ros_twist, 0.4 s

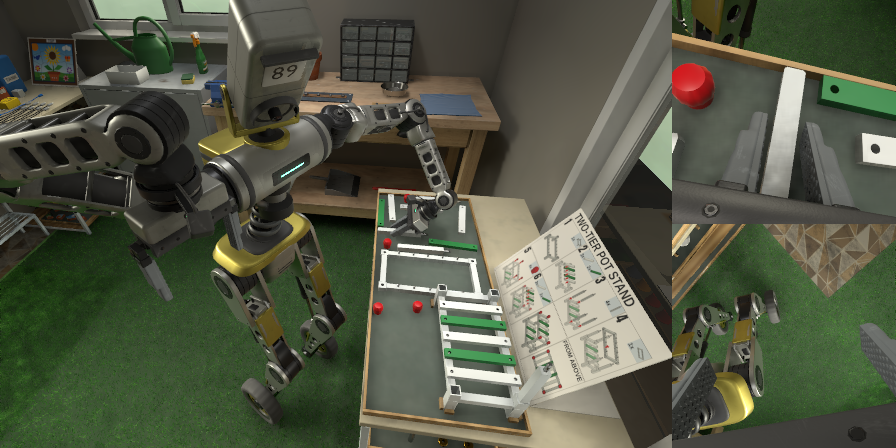R 247 -319 474, 0 0 -100, 0 -100 0, 110. L 199 371 26, -61 -37 -70, -52 86 0, 26. Base. Camera 612 -463 844, -48 59 -66, 78 62 -1

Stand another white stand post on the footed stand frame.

right_twist: {linear: {x: 0.000, y: 0.000, z: 0.000}, angular: {x: 0.00, y: 0.00, z: 0.00}}
right_gripper: {position: 0.110}
left_twist: {linear: {x: 0.001, y: 0.001, z: 0.012}, angular: {x: 0.00, y: 0.00, z: 0.00}}
left_gripper: {position: 0.000}
cmd_vel: {linear: {x: 0.000, y: 0.000}, angular: {z: 0.000}}
